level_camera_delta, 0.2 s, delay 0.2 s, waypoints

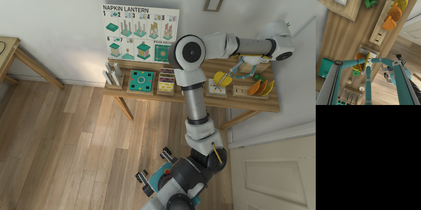R 426 715 453, -2 100 3, -22 2 -98, 21, tips 0 -17 200, 14 8 199, -14 8 199. Base. Camera 893, 0 93 36, 100 0 0

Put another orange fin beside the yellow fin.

R585480479497596500501i500500500m501500500 B500500500
